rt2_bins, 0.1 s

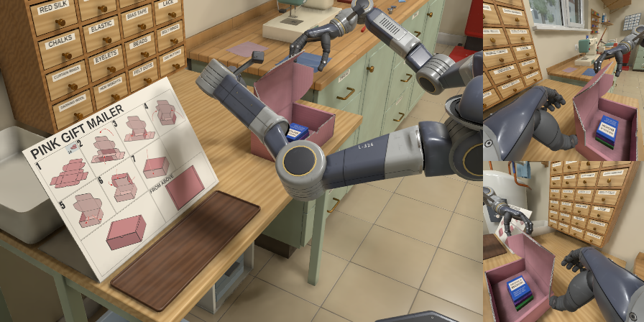R 626 -254 993, -4 59 -81, 86 43 27, 66, tips 15 6 125, 21 87 126, 4 87 125, -12 88 122, -27 90 109. L 656 42 993, -16 -57 -81, -76 59 -27, 66, tips 15 -6 124, 21 -88 126, 5 -87 125, -13 -87 121, -27 -89 109. Base. Camera 25 1050 1554, 45 -71 -54, -84 -54 0

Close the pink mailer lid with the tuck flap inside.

0 135 131 128 128 128 133 85 128 131 128 128 128 128 128 128 128 128 125 128 128 126 128 127 120 128 128 128 132 80 128 127 128 128 128 128 128 128 128 128 130 128 128 129 128 128 128 128
